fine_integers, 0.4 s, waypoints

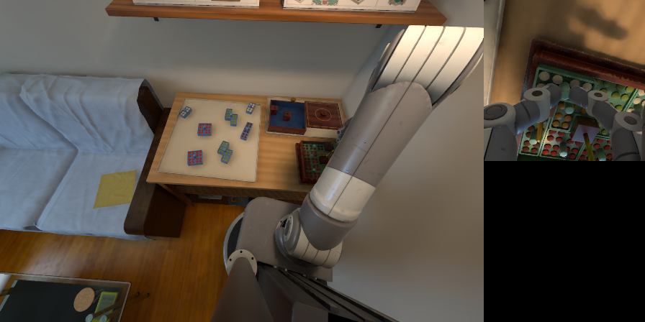R 542 -208 102, -5 -1 -100, -91 -41 6, 7, tips 0 -16 175, 30 103 174, 0 15 177, -30 95 176. Base. Camera 2 172 788, 44 11 -89, 24 -97 0
54209,-20798,10214,26057,-16777,-583,699,0,-1553,17538,3034,10278,17353,0,1476,17739,-3034,9523,17577,0,0,0

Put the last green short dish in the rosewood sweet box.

54073,-20763,7674,26058,-16781,-564,0,0,536,16512,3034,10856,16983,0,-1796,15967,-3034,9488,17592,0,-1,5
